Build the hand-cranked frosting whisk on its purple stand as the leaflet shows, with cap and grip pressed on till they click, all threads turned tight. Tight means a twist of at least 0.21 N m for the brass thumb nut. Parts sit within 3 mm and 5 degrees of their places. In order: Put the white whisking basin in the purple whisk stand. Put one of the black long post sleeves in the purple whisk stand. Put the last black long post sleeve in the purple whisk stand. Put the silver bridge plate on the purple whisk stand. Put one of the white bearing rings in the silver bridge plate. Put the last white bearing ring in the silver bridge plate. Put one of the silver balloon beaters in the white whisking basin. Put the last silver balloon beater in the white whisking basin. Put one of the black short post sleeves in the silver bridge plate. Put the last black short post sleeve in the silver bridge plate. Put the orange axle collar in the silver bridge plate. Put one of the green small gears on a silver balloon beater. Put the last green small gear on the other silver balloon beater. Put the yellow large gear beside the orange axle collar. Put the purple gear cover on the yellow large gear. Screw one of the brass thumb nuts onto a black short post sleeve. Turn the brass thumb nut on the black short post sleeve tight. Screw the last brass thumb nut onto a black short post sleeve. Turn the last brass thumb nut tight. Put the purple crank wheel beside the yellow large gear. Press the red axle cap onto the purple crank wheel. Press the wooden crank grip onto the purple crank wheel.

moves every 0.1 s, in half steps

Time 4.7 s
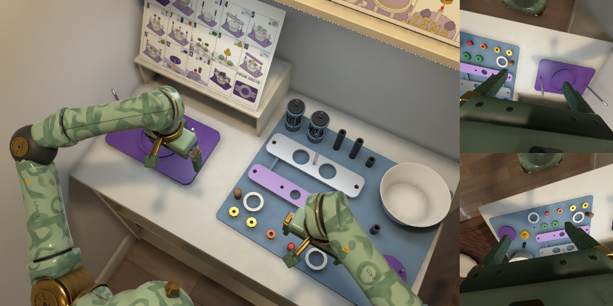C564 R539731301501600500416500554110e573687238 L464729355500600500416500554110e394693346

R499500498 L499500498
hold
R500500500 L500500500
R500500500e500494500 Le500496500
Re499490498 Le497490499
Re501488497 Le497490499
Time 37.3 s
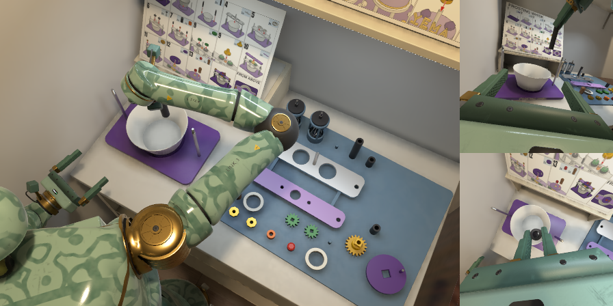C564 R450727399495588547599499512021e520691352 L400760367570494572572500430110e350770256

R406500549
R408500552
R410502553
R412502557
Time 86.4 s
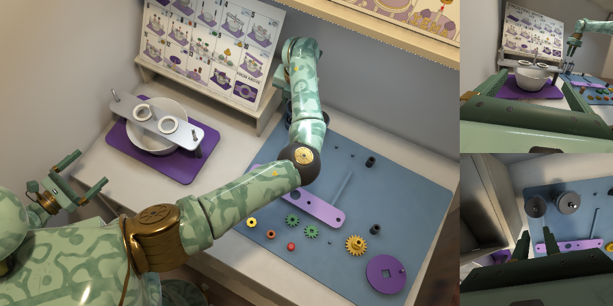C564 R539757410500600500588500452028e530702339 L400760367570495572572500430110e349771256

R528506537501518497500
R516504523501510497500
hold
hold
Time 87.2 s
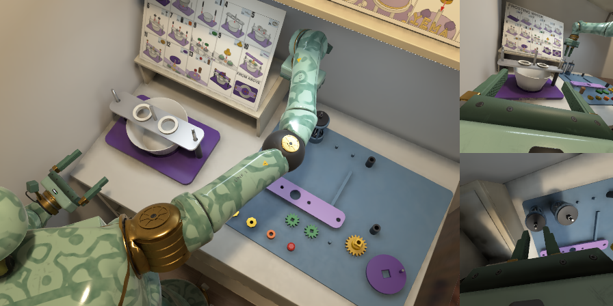C564 R544758416501600500583499444028e524704346 L400760367570494572572500430110e349771256

R498516501
R499532503
R499538503500498500500
R500538500
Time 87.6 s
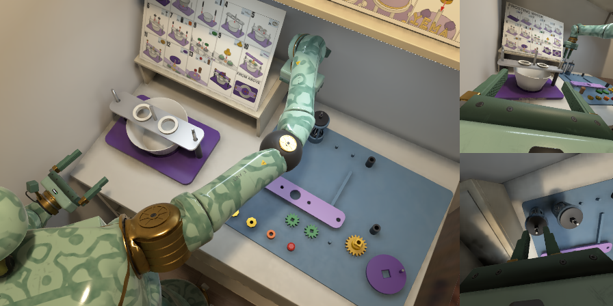C564 R543764416500600500583499445028e523707347 L400760367570494572572500430110e349771256

R499532498
R499524498
R500512500
hold
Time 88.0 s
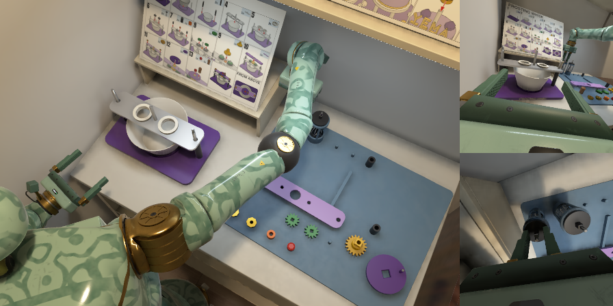C564 R543769416501600500584499445028e522709347 L400760367570494572572500430110e349771256

hold
R499498498500500500472
hold
hold
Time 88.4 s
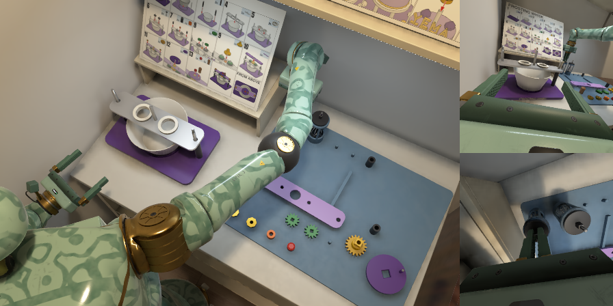C564 R543769416501600500584499445007e522709347 L400760367570494572572500430110e349771256

hold
R500494500
R500474500
R500450500
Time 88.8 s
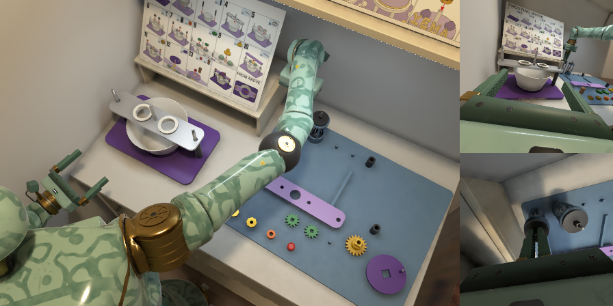C564 R544766416501600500584499445007e522708347 L400760367570494572572500430110e349771256

R499422498
R497402499
R500398500
R497404499
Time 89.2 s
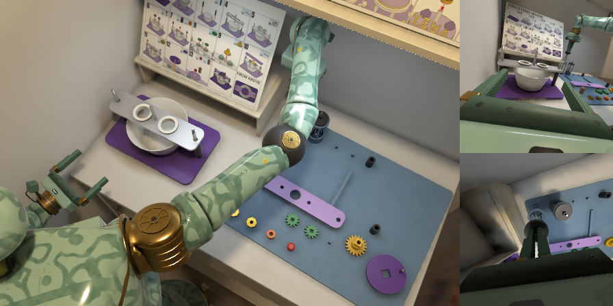C564 R543745416501600500583500445007e524700347 L400760367570494572572500430110e349771256

R493424495e504460495
R488444490
R478458484500498500500
R467464476
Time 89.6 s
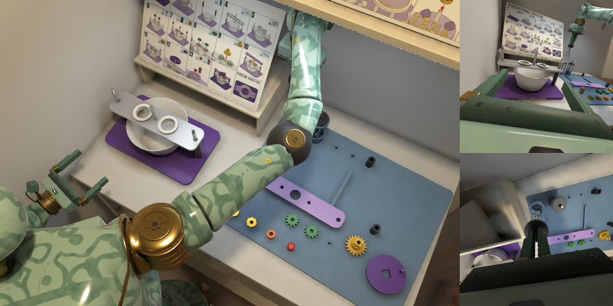C564 R540733414501600500584499445007e526694345 L400760367570494571572500430110e349771256

R448466461
R431464450
R419464443
R411468442499498503500
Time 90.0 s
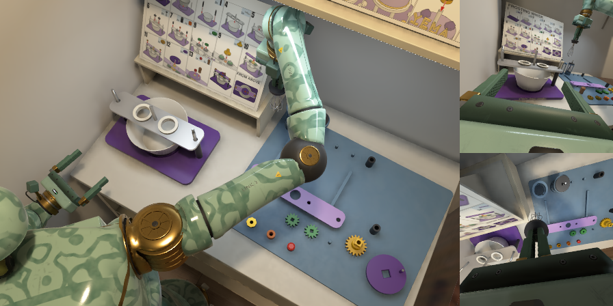C564 R524726403502600501584499446007e533692335 L400760367570494571572500430110e349771256

R405472448
R400474455496498502500
R397476463
R394476469
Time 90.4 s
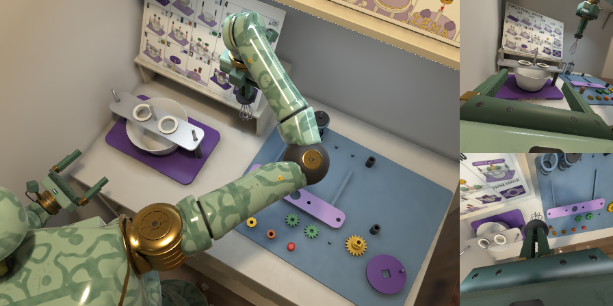C564 R503720394501600500585499447007e534691333 L400760367570494571572500430110e349771256

R392476479499498503500
R390476487e471492549
R388478497e461480559
R389480503500498500500e456476559
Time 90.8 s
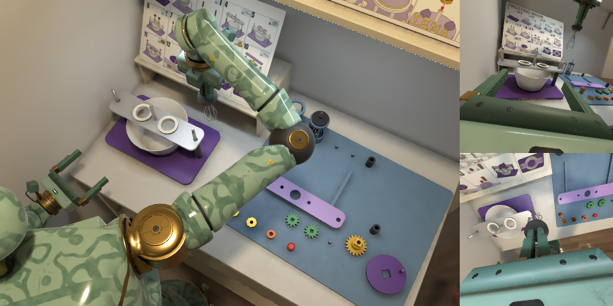C564 R479716392501600500585499447007e527690344 L400760367570494572572500430110e349770256

R390484514e444474565
R390488523501498502500e437474564
R392492531e430472561
R394492539
